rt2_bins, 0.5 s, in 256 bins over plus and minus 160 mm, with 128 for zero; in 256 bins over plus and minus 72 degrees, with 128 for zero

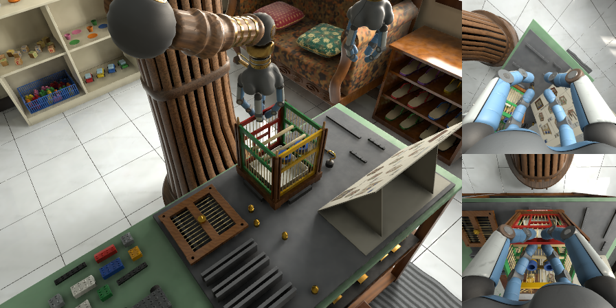R 392 -1 246, 1 -1 -100, 71 70 0, 23, tips 0 -22 178, 20 -1 177, -1 21 177, -20 1 178. L 460 363 341, 0 0 -100, 9 100 0, 36, tips 0 28 179, 28 0 179, 0 -28 179, -28 1 178. Base. Camera 1054 -528 973, -58 35 -73, 58 81 -7

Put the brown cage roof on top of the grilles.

0 127 128 129 128 128 128 208 128 128 128 128 128 128 128 128 128 128 127 128 128 128 128 128 128 128 208 128 128 128 128 128 128 128 128 128 128 128 128 128 128 128
